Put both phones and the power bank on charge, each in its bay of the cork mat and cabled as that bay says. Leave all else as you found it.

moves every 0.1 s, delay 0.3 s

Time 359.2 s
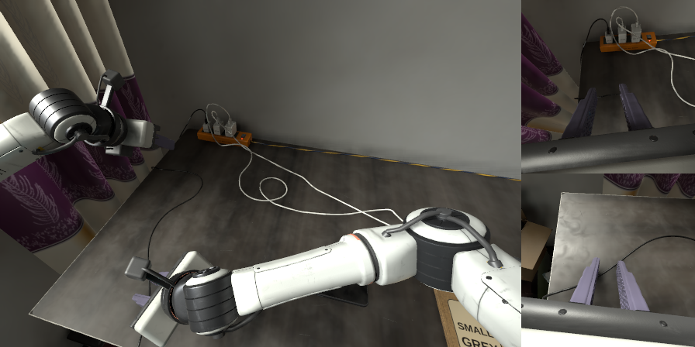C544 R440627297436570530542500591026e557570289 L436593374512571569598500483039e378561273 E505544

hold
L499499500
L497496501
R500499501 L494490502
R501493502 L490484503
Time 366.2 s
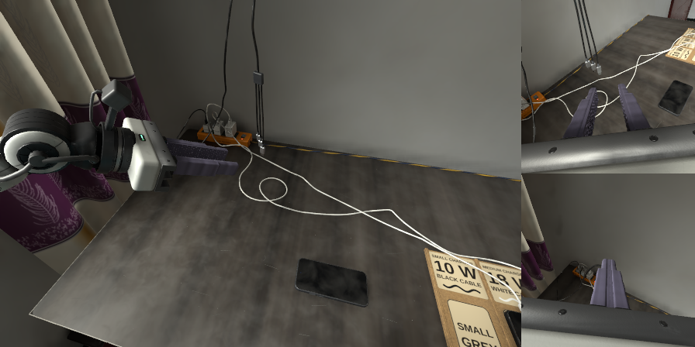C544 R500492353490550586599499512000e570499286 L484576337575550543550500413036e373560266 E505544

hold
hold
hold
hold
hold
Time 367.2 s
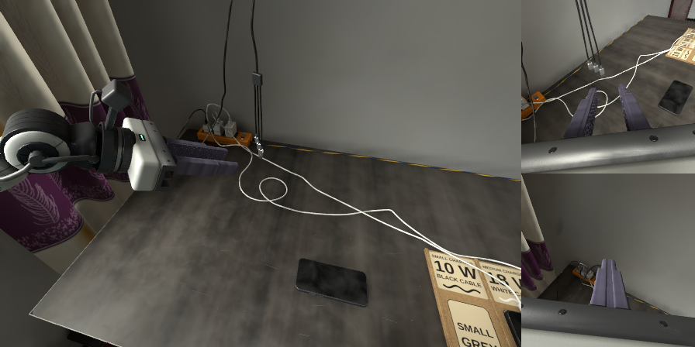C544 R500492353490550586599499512000e570499286 L484576337575550543550500413036e373560266 E505544

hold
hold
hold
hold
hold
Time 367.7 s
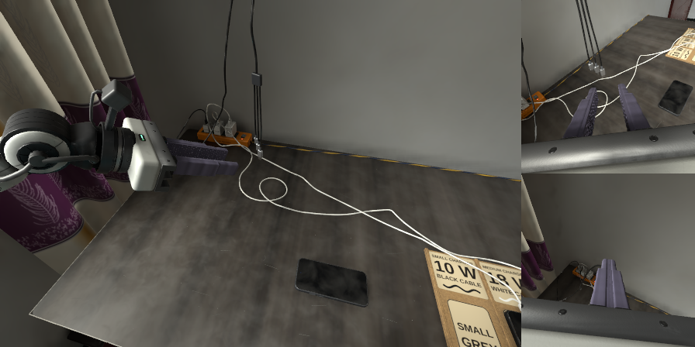C544 R500492353490550586599499512000e570499286 L484576337575550543550500413036e373560266 E505544

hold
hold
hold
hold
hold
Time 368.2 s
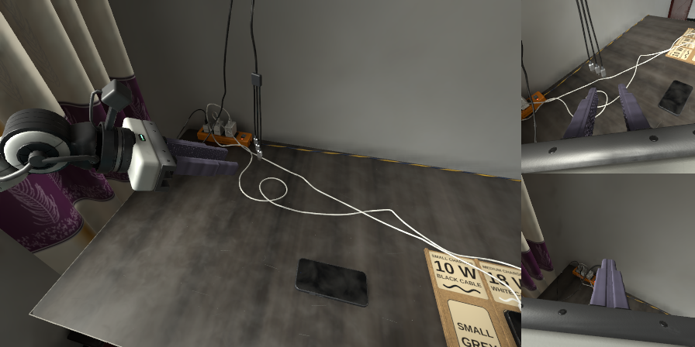C544 R500492353490550586599499512000e570499286 L484576337575550543550500413036e373560266 E505544

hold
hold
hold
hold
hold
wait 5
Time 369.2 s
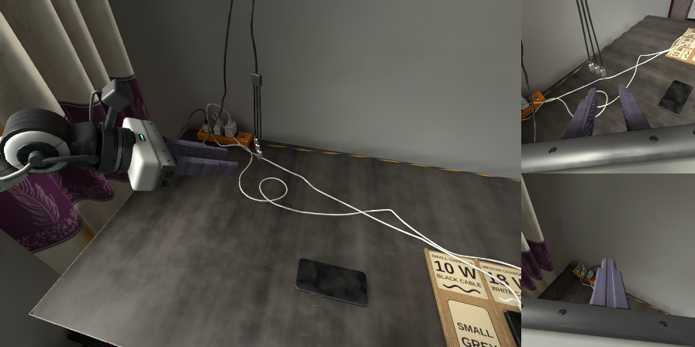C544 R500492353490550586599499512000e570499286 L484576337575550543550500413036e373560266 E505544

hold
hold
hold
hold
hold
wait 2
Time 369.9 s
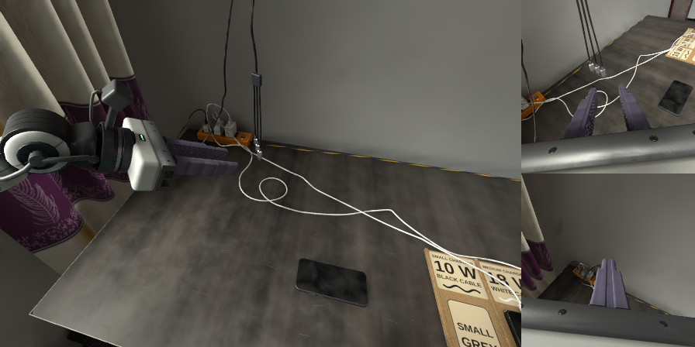C544 R500492353490550586599499512000e570499286 L484576337575550543550500413036e373560266 E505544

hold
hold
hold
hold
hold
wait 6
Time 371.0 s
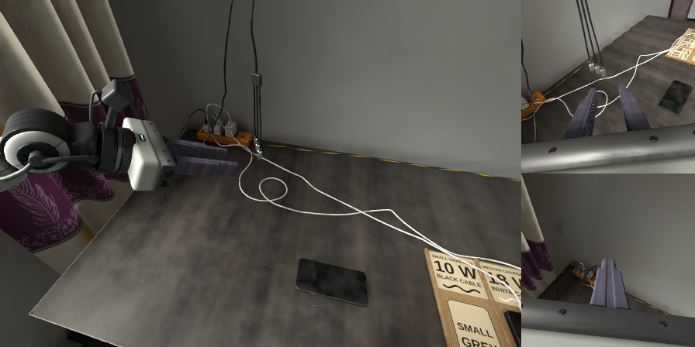C544 R500492353490550586599499512000e570499286 L484576337575550543550500413036e373560266 E505544

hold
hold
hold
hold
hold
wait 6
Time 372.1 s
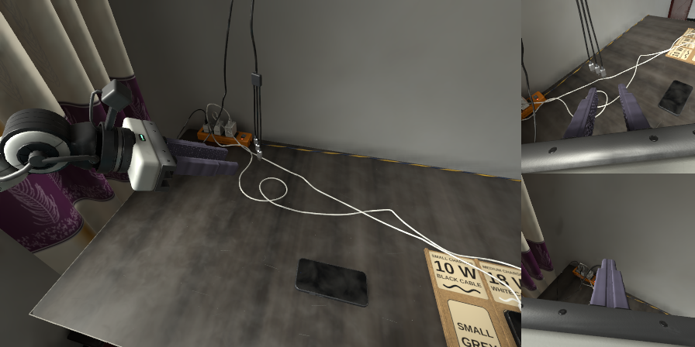C544 R500492353490550586599499512000e570499286 L484576337575550543550500413036e373560266 E505544

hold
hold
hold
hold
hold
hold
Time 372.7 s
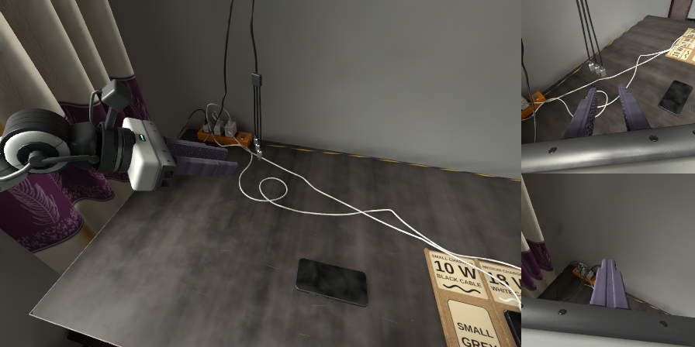C544 R500492353490550586599499512000e570499286 L484576337575550543550500413036e373560266 E505544

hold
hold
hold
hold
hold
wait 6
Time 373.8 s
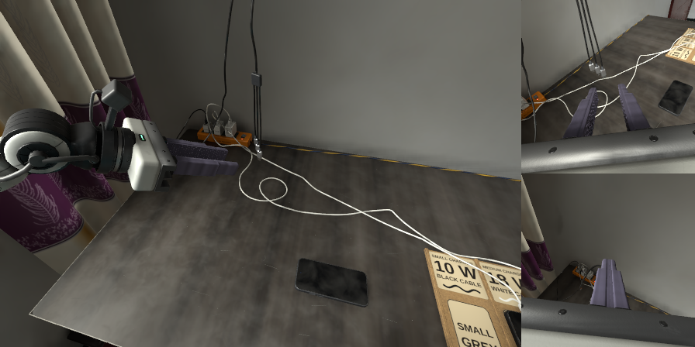C544 R500492353490550586599499512000e570499286 L484576337575550543550500413036e373560266 E505544

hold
L502499501500498500496
L506498502500495500491
L510496503501490501500
L513494504502486501485
L515492505502484500500
L515492506502483500500
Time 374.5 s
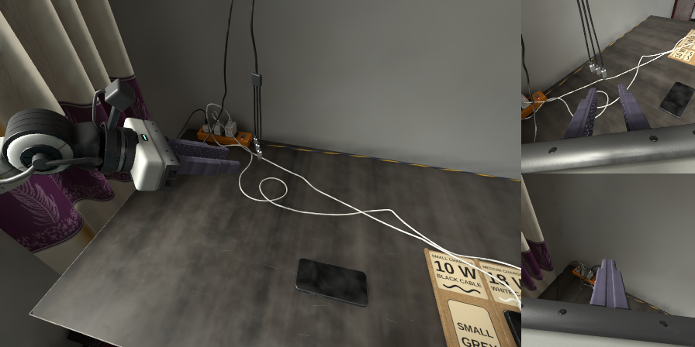C544 R500492353490550586599499512000e570499286 L485575337573550546553500415036e374560267 E505544

L514492506502485500500
L512494506502487500500
L509499507501492500500
L507501507501496500500e513502510
L506505508
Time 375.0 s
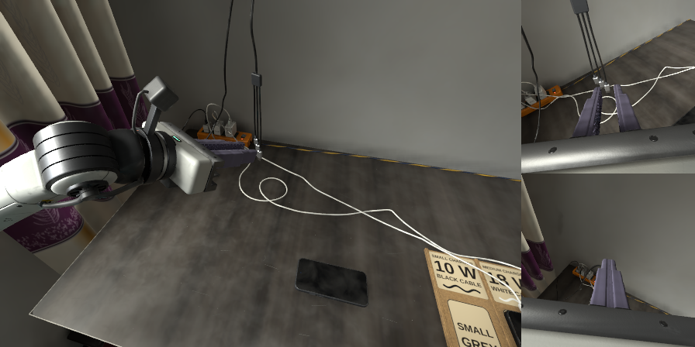C544 R500492353490550586599499512000e570499286 L493571340557549566575503433021e388569279 E505544

L507506509
L508507510
L507507511
L507507510
L507507510
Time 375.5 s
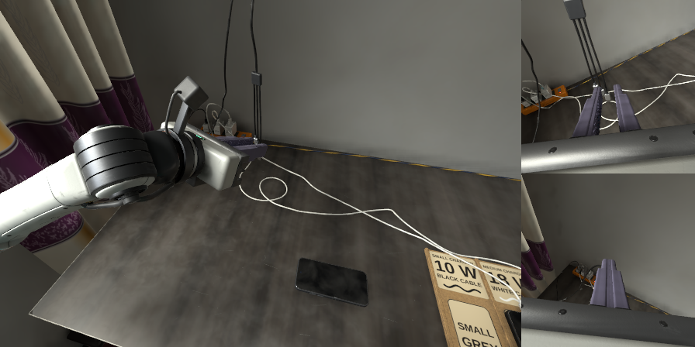C544 R500491353490550586599499512000e570499286 L497572344551548571580504440021e395571284 E505544

L508507510
L508507510
L506507510
L506505508
L503503505
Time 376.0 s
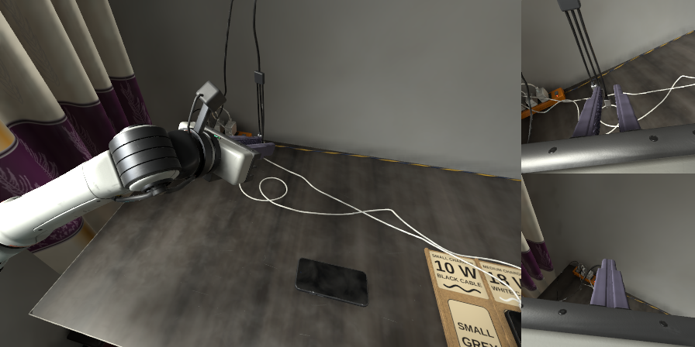C544 R500492353490550586599499512000e570499286 L502576350551548571580504440021e400573286 E505544

L501501502
hold
hold
hold
hold
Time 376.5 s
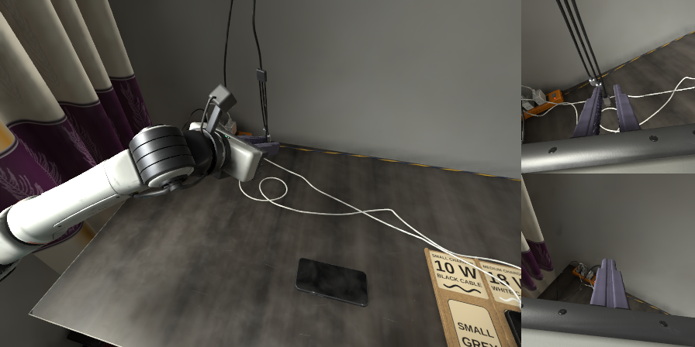C544 R500492353490550586599499512000e570499286 L504578354551548571580504440021e402574287 E505544

hold
hold
hold
L500500500500500500478
L501500501
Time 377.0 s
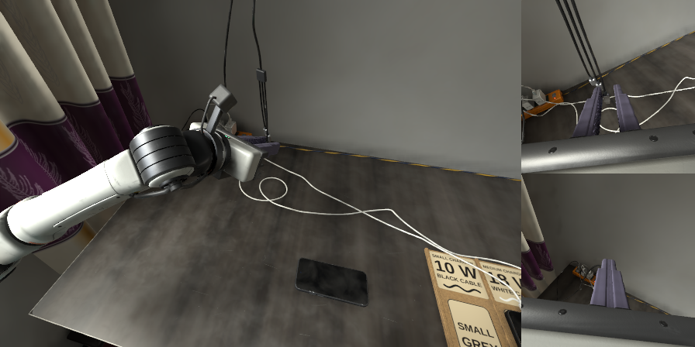C544 R500492353490550586599499512000e570499286 L504578354551548571580504440021e402574287 E505544

hold
hold
hold
hold
hold
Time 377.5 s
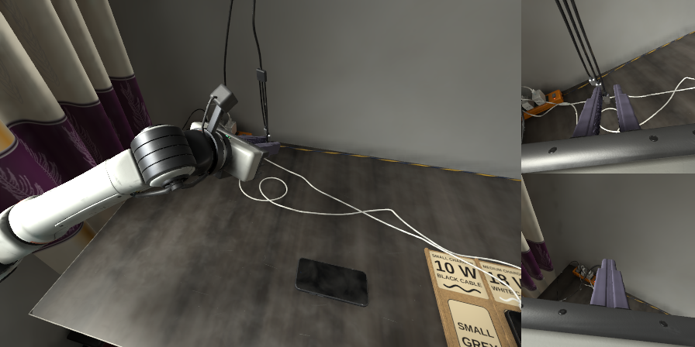C544 R500492353490550586599499512000e570499286 L504578354551548571580504440017e402574287 E505544

hold
R500508500
R500518500500500500518
R500529501
R500536500499500501530
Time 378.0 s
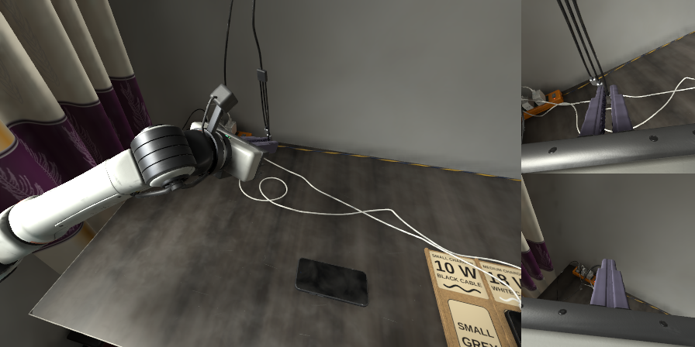C544 R500492353490550586599499512000e570499286 L504578354551548571580504440009e402574287 E505544

R500532500
R500522500500500500500
R500511500
hold
R500500500
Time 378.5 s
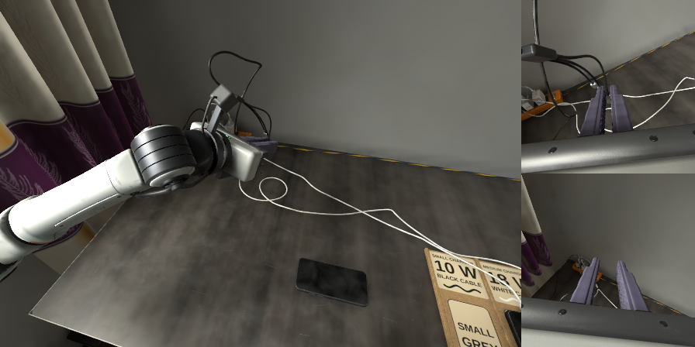C544 R500507353489550586599500512030e574507289 L504578354551548571580504440009e402574287 E505544

R500499498
R503495493
R506490486
R511483476
R515481469499501501500e514482488
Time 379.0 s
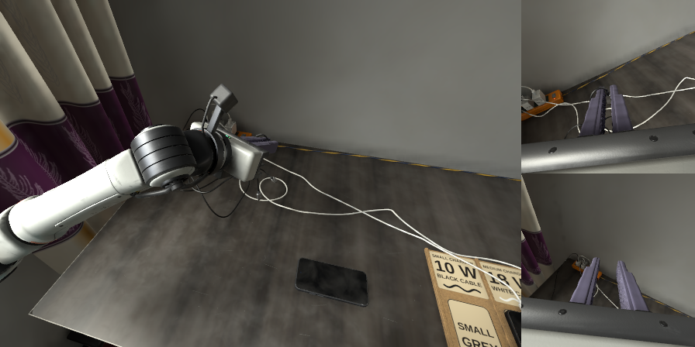C544 R501509353489550586599500512030e575508289 L504578354551548571580504440009e402574287 E505544

R515492471495503505500e517482486
R514508477492505510500e518489488 L499500500499500501500
R512522483489507514500e519501493 L496504501497501503500
R511530486487508517500e518512499 L491507500494502505500
R510534488486508518500 L483512498490504508500
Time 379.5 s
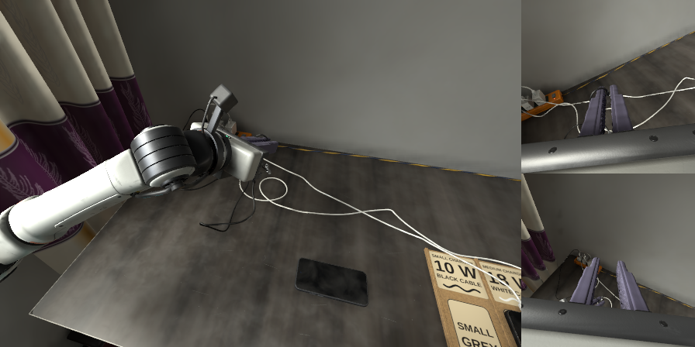C544 R507503339489553584599506509030e581502285 L504578354551548571580504440009e402574287 E505544

R509534488486509517500 L477517498487506511500
R509534487486509517500 L474520497485508512500
R509533487487508517500 L472520497483508513500
R510533488487509517500 L472518497483507513500
R510533488486510516500 L474517496485507512500
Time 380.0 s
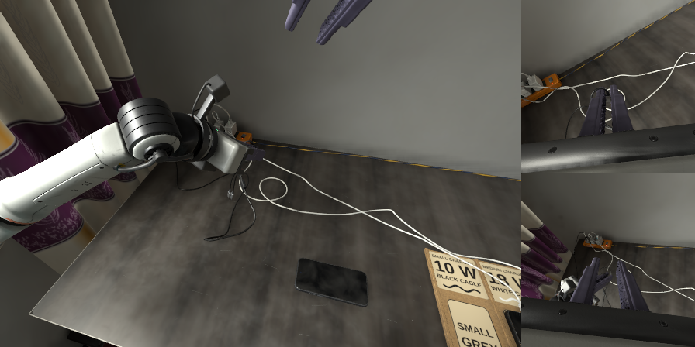C544 R513520331482567572592537489030e591509284 L496585353548566558574505433009e399568288 E505544

R510534487485511514500 L480513496489505510500
R510533487485513513500 L487509497493503507500
R510534487485513513500 L494504499496502503500
R510534487485513512500
R511533487485514512500
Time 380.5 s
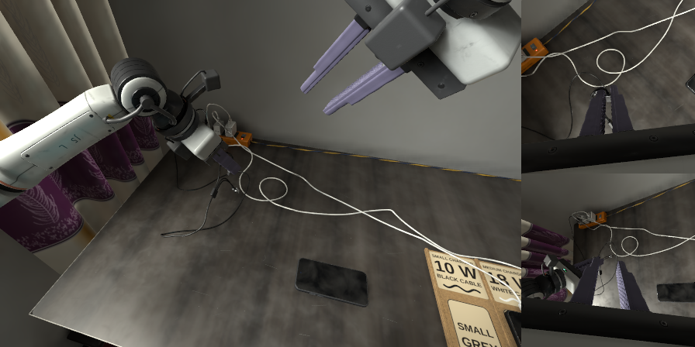C544 R518538324472577558572556460030e601523282 L483594351537587532565500424009e398560291 E505544

R510533487485514512500
R510534487485513511500
R511534486485513511524
R511533487485515510500
R511534486485516508540
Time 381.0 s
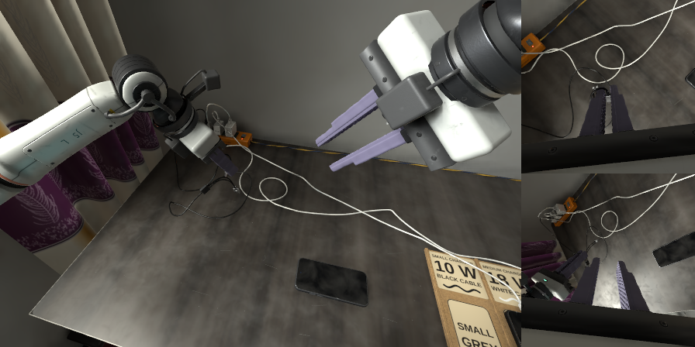C544 R523555318467583545547556431030e610537277 L482594351536588530564499423009e398560292 E505544

R512535486484516506540
R512535486484515505540
R512534487484515505531e511510482
R512535486484516505500
R511535486484516505500
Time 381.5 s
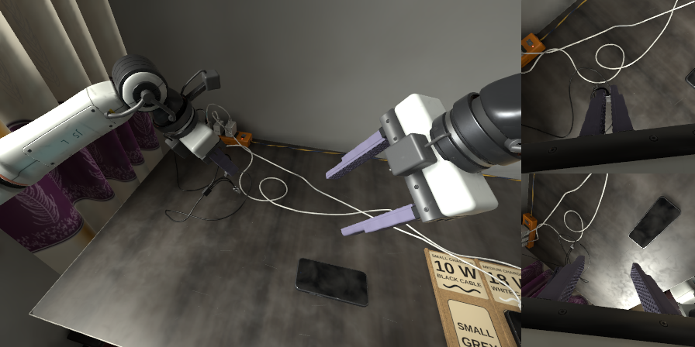C544 R530576310463588528512535407092e618548267 L482594351537588530564499423009e398560292 E505544

R510536487485515505500
R507539491488512504500
R503542494492508502500
R498545497496504501500
R495545500
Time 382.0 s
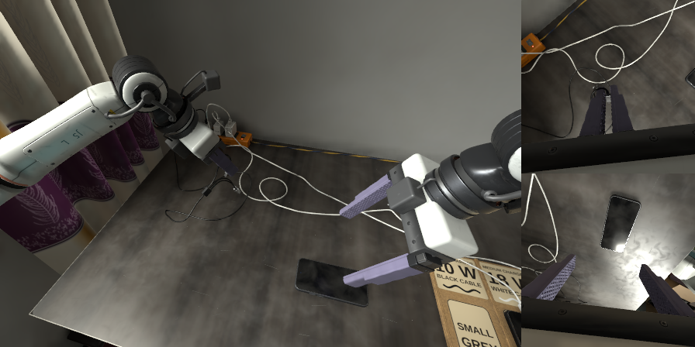C544 R536594303460591514484508402112e624554256 L482594351537588530564499423009e398560292 E505544

R495536501500500500500
R497523501
R499511501
hold
hold
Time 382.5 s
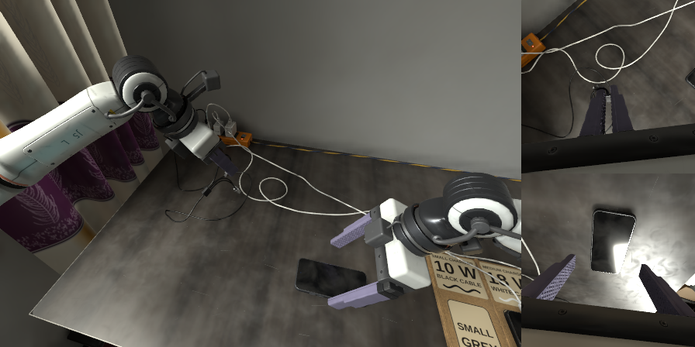C544 R535618301459591510476500403112e623563251 L482594351536588530564500423009e398560292 E505544

hold
R500507500500500500485
R500514500500500500480
R500517500
R500515500
